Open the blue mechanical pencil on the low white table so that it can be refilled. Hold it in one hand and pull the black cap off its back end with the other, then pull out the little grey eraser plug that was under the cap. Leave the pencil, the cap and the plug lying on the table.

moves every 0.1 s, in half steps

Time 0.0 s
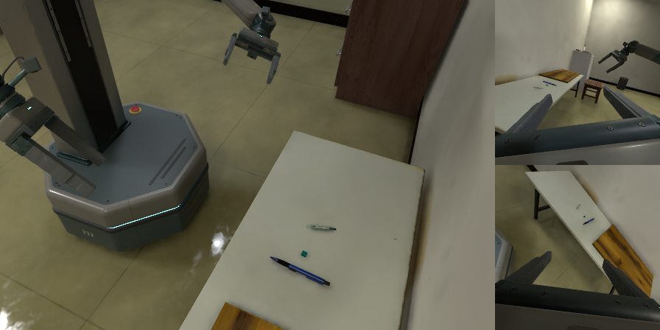C545 R432630368567573485522462410128e334597442 L503642485481507402407466515128e456595594

L498498500
R498502500
R498506500e500508500 Le499504506
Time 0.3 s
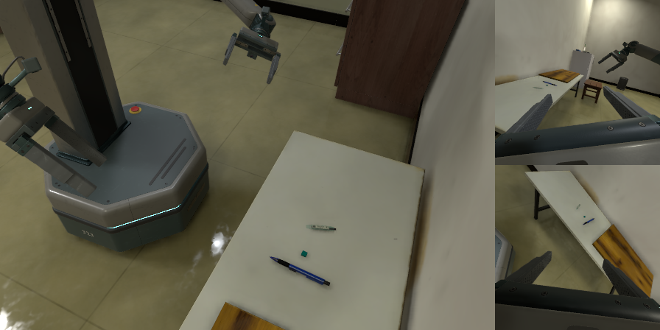C545 R432630368567573485522462410128e334597442 L503641485481507402407466515128e456595594

R498516499e500516500 L500498500e500510510
R500524498e500528498 Le500518516
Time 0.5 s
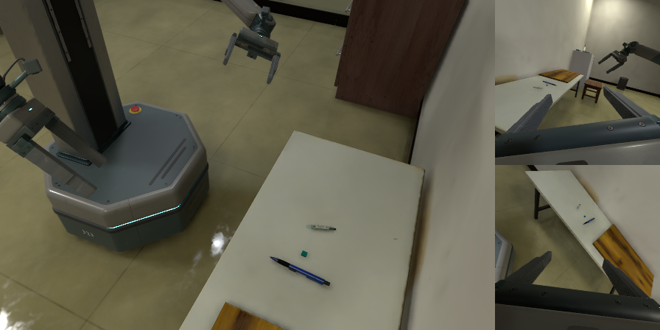C545 R432632368566573485522462410128e334598442 L503642485481507402407466515128e456596595

R500532498e500534498 L500496500e501522520
R500538500e500542500 Le499526523
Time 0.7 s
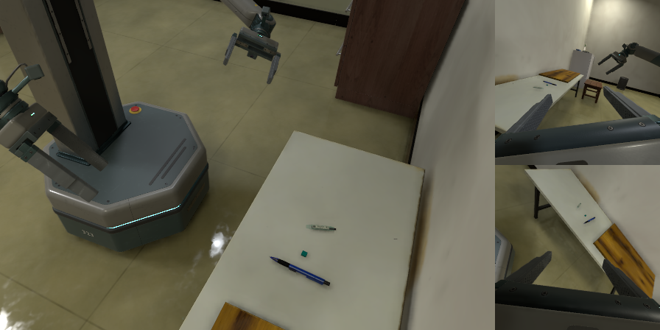C545 R432634368567573485522462410128e334601442 L503642485482507402407466515128e456598596

R498544500e500546500 Le502530524
R498546500e500548500 Le502532526
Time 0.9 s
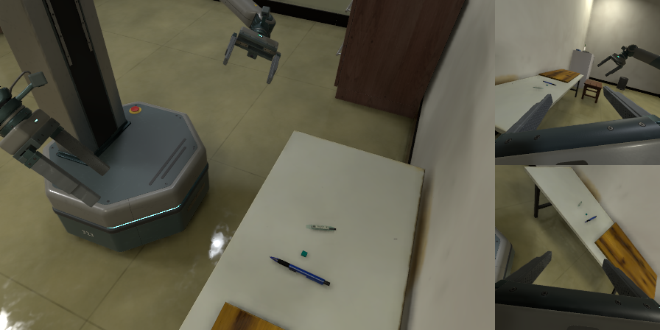C545 R432638368567573485522462410128e334605442 L503642485482507402407466515128e456600599

R498548500e500550500 Le504532526
R500546500e500548500 Le504530524
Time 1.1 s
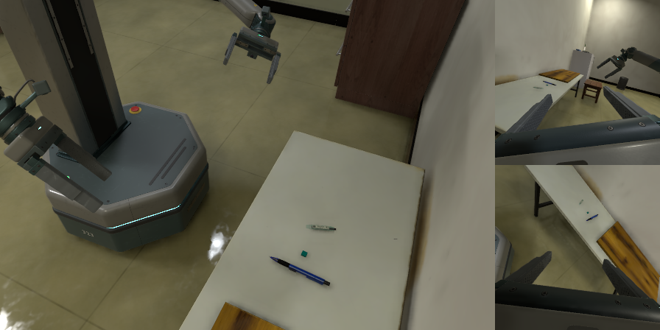C545 R432641368567573485522462410128e334609442 L503641485481507402407466515128e456603601

R500542500e500544500 Le503528522
R500536500e500538498 Le502524518
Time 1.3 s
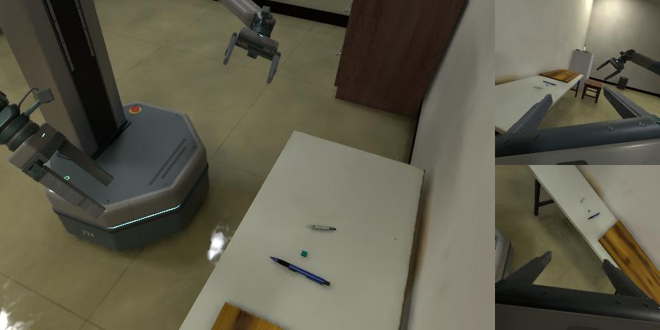C545 R432647368567573485521462410128e334613442 L503641485481507402407466515128e457606603

R498530499e500532500 L498500500e503520514
R498522499e500522500 Le502516510
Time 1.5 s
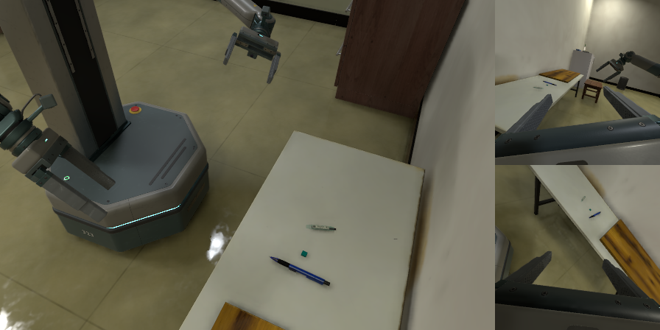C545 R432649368567573485522462410128e334616442 L503641485481507402407466515128e457607605

R498514500e500514500
R500506500
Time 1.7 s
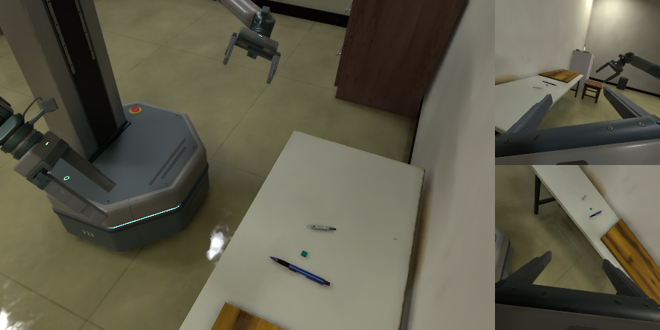C545 R432651368567573485522462410128e334618442 L503641485481507402407466515128e457608605

hold
hold
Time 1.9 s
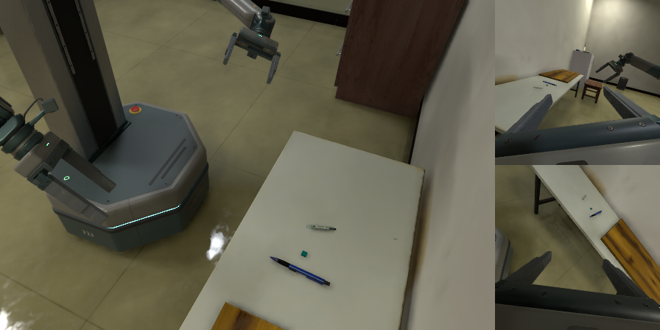C545 R432651368567573485522462410128e334618442 L503641485481507402407466515128e457609605

R510502498502502500500
R526506496504506499489
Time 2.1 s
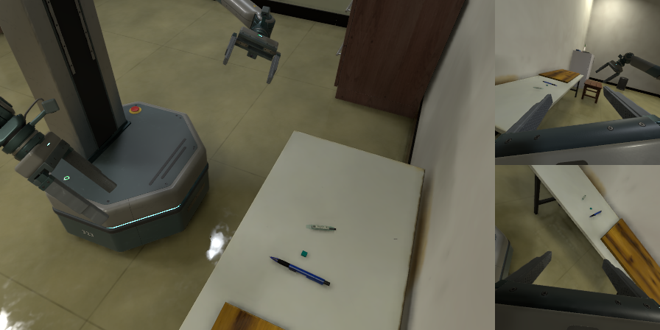C545 R432651368567573485521463410128e334618442 L503641485481507402407466515128e457609605

R552512494506512499500
R574518491510518500488
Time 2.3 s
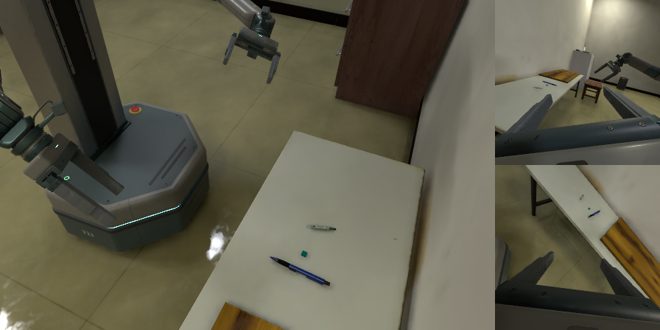C545 R437653367566573484517464408106e338621442 L503641485481507402407466515128e457609605

R598522487512522499500
R614524485515526501489
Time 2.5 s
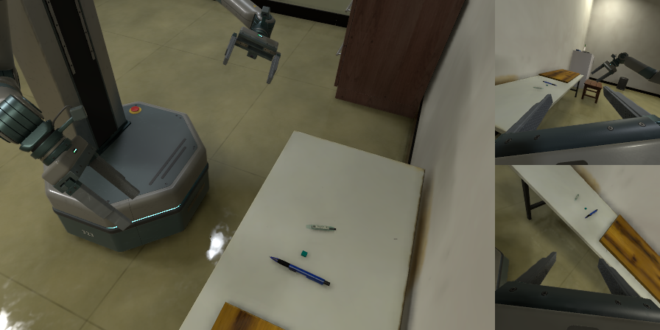C545 R446655366565574483511468406094e348625442 L503641485481507402407466515128e457609605

R621526483514528499500
R624528485515528501488
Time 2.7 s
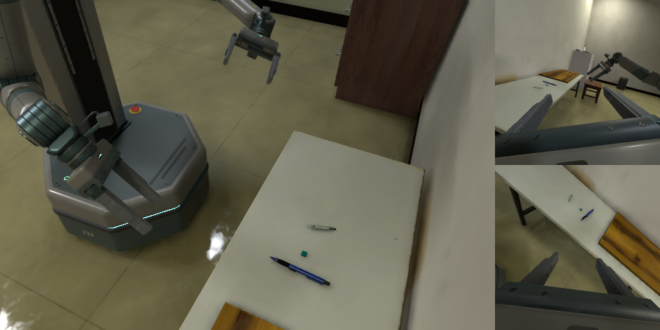C545 R457657365564575480502473404083e361630442 L503642485481507402407466515128e457609605

R624528485516528498500
R626526484516528498489
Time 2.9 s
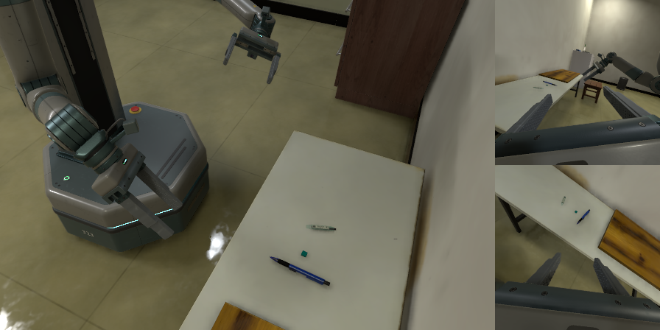C545 R468660363562575479494478403071e374632442 L503642485481507402407466515128e457609605

R624526485516528498500e638506502
R624526485515528501488e613502483
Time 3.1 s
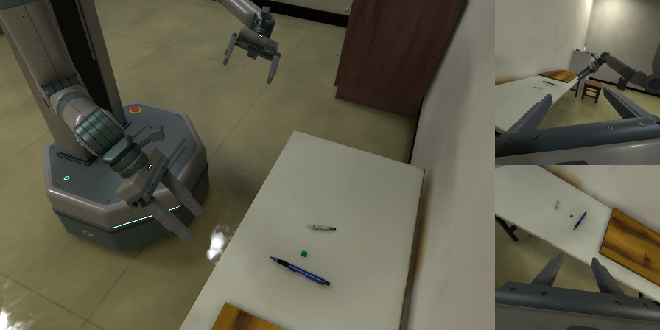C545 R479662362561576477486482403060e387633443 L503642485481507402407466515128e457609605

R621528483515528501500e603498473
R623528483515528501489e603492473
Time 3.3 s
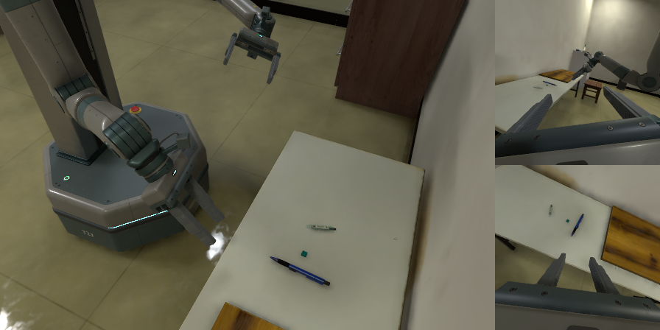C545 R488664361559577476480486403059e396633441 L503642485481507402407466515128e457609605

R624526485516530498500e605488475
R624526485516528498489e599484468
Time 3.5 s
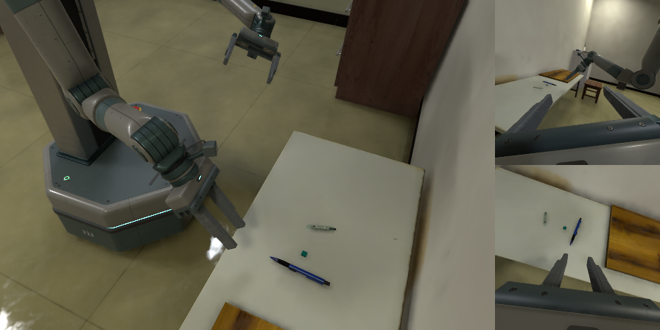C545 R501667359556579475469492405037e405632438 L503642485481507402407466515128e457608605

R618530486514528499500e595482467
R612534486512524499497e588478465
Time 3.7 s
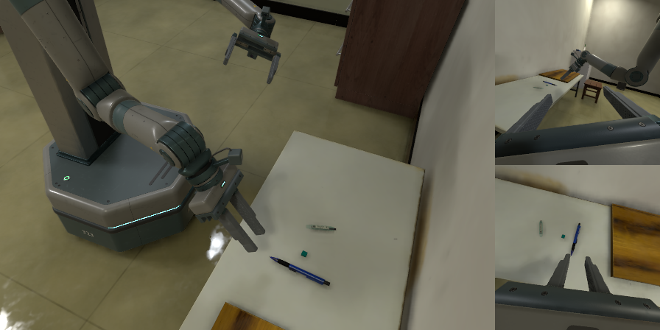C545 R512670358554580474461496408034e414630435 L503642485481507402407466515128e457608605

R596538487510520500500e578478473
R578538490508514498500e559482470
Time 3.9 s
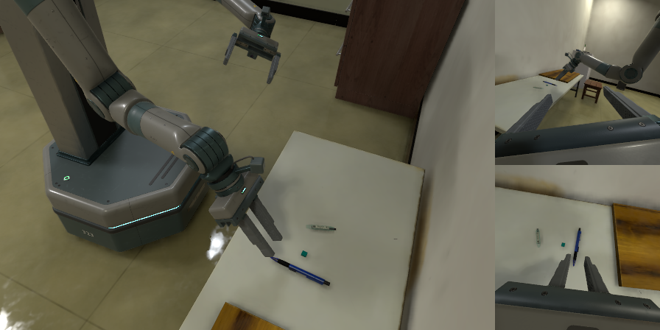C545 R519673357553580473457498410034e421628433 L503642485481507402407466515128e457608605

R552534492504508499500e539488481
R530526495e527490492
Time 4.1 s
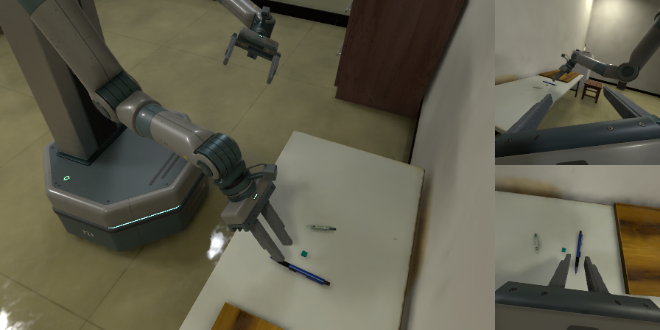C545 R525677356552581473454500411034e425627430 L503642485481507402407466515128e457609605

R512516497
R504506499
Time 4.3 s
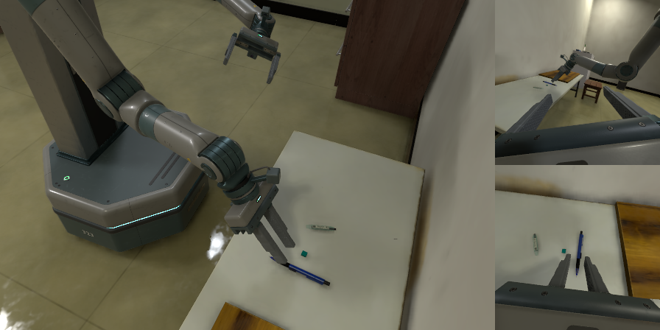C545 R526678356552581473454500411034e427626430 L503642485481507402407466515128e457608605

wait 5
R498498499
hold
hold
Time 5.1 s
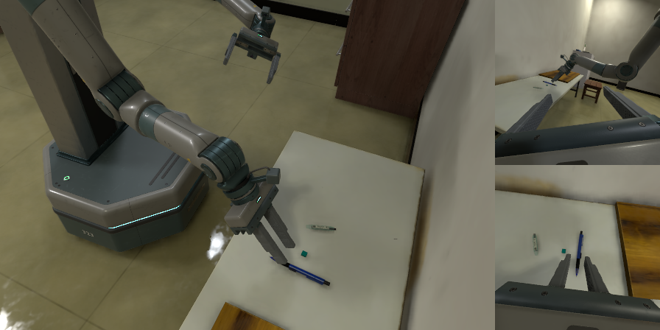C545 R526678356552581473454500411034e427626430 L503642485481507402407466515128e457608605

R498504499
R499510496
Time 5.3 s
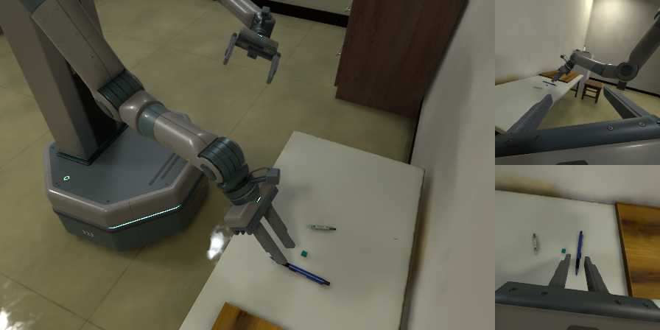C545 R526679356552581473454500411034e427626430 L503642485481507402407466515128e457608605

R501520494
R502526493502500500488
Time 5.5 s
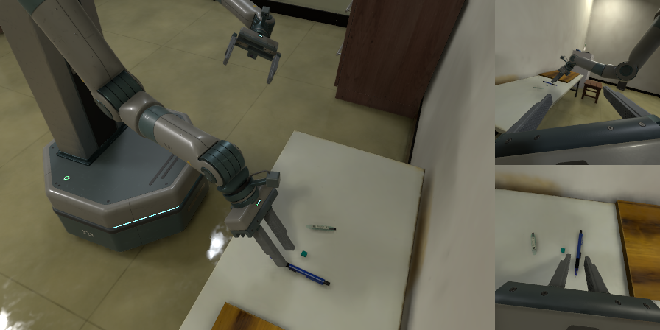C545 R527681355552581473454500411034e427626430 L503642485481507402407466515128e457608605

R501530494
R501530494
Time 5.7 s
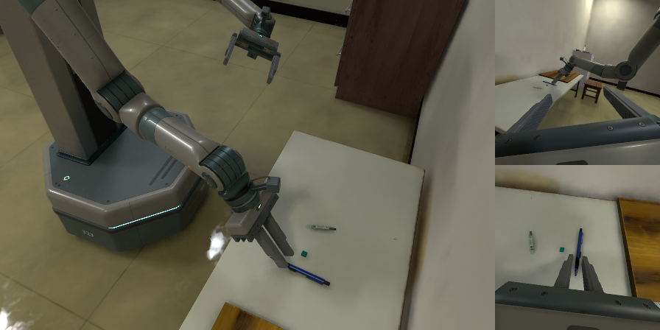C545 R527684355552581473454500411022e427626429 L503642485481507402407466515128e457608605

R499522496
R500514498e507498502
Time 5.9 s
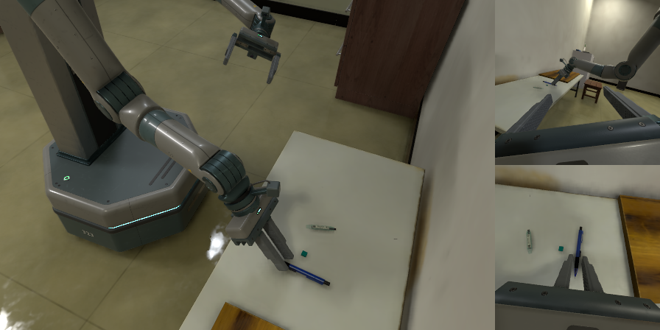C545 R527686354552581473454500411022e428626428 L503642485481507402407466515128e457608605

Re508498506
R500502500
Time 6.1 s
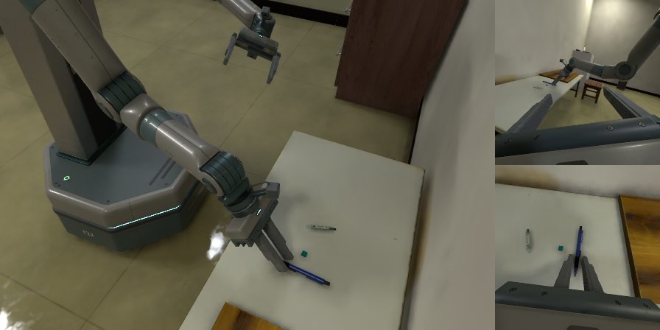C545 R527686354552581473454500411022e428626429 L503642485481507402407466515128e457609605

hold
hold
hold
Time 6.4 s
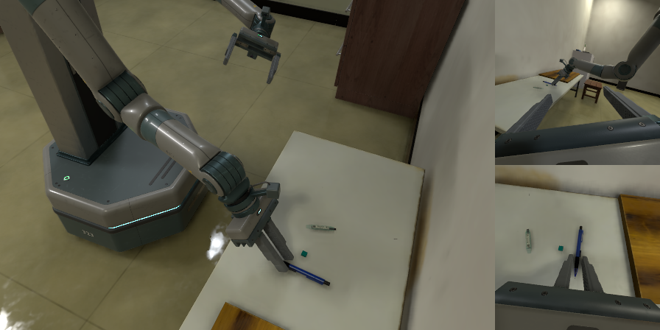C545 R527686354552581473454500411022e428626429 L503642485481507402407466515128e457609605

R498498500500500500478 L502502493503500495500
L507506488506502492491
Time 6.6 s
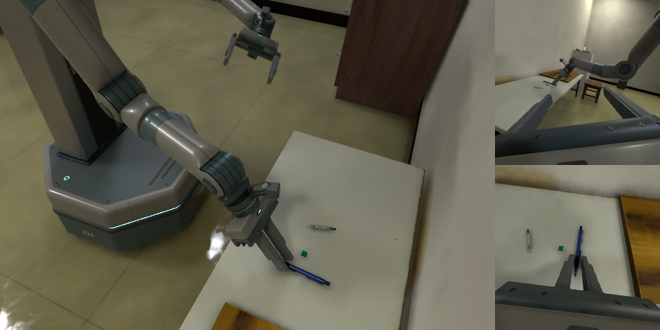C545 R527686354552581473454500411010e428626429 L504642485482508402407467515128e457609605

L517510477511502485500
L524516470515504478489
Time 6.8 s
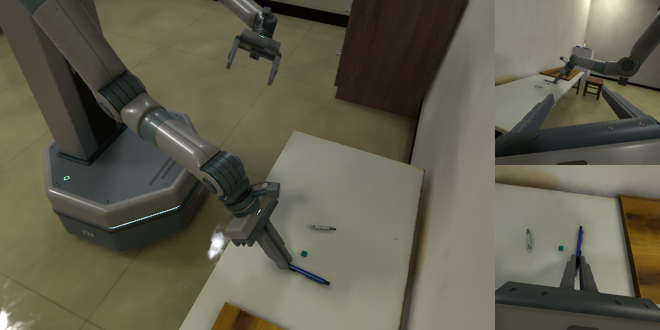C545 R527686355552581473454500411010e428626429 L505643483481512403406471515111e459608605

L531522460522504470500
L536528454525506465491
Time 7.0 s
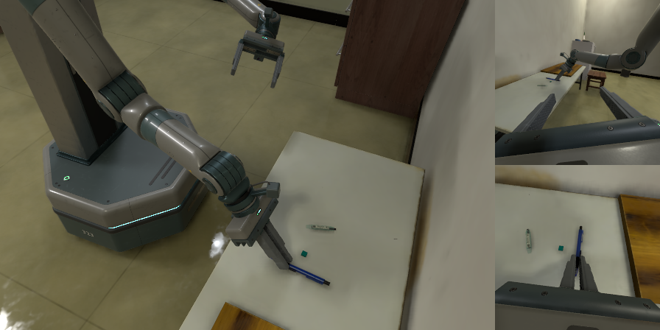C545 R527686355552581473454500411010e428626429 L508645479481520404403479515102e463608603

R498492500 L542530453526506461500
R499482504 L544530452528506461492
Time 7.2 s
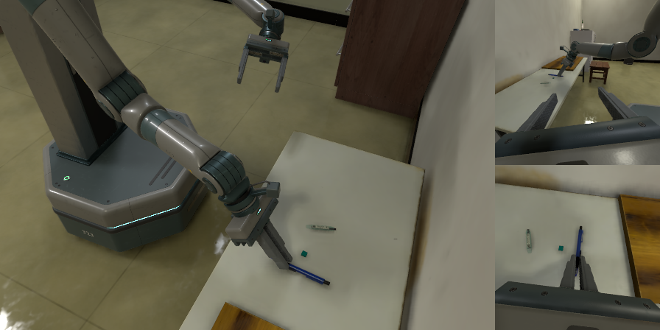C545 R527686355552581473454500411010e428626429 L512648475482529406402489515094e469607601

R501468512500496498500e492502500 L544528452528506461500
R503460522500492498500e485504497 L546528452528506461491
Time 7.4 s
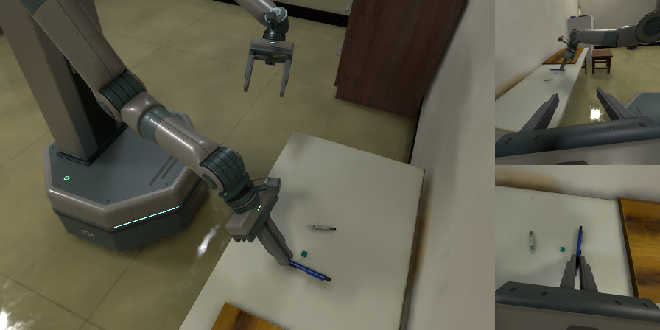C545 R527683356553581473455500411010e428626430 L516651471484539409401499517085e474606598

R504458534500482500500 L546528452528506462500
R507462546500474500500 L546528450528506462491
